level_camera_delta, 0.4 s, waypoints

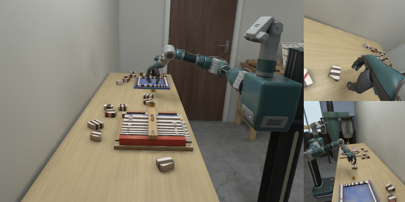R 21 390 1574, 0 100 0, -78 0 62, 45, tips 15 17 125, 24 77 125, 6 77 126, -10 40 66, -21 39 60. Base. Camera 1316, 1 32 95, 100 -3 0

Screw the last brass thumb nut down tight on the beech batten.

R502512610501549500501t500500500i499500500m500500500r500501499l499500500 B500500500
